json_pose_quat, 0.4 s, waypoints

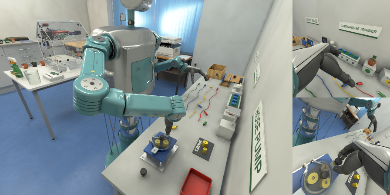R 398 -163 111, 0 -1 -100, -29 96 -1, 33, tips 15 23 125, 24 71 126, 7 70 126. L 396 343 202, 66 -40 -63, -59 -80 -11, 96, tips 15 12 123, 21 -106 124, 4 -106 125. Base. Camera 572 -658 575, -46 74 -49, 83 55 4
{"right": {"position": [0.398, -0.163, 0.111], "rotation": [0.000, -0.148, 0.989, -0.004], "gripper": 0.033, "thumb": [0.015, 0.023, 0.125], "index": [0.024, 0.071, 0.126], "middle": [0.007, 0.070, 0.126]}, "left": {"position": [0.396, 0.343, 0.202], "rotation": [0.086, 0.850, -0.305, 0.422], "gripper": 0.096, "thumb": [0.015, 0.012, 0.123], "index": [0.021, -0.106, 0.124], "middle": [0.004, -0.106, 0.125]}, "base": [0.000, 0.000, 0.000]}

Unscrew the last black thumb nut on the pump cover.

{"right": {"position": [0.396, -0.164, 0.111], "rotation": [0.001, 0.212, 0.977, -0.001], "thumb": [0.015, 0.022, 0.125]}}
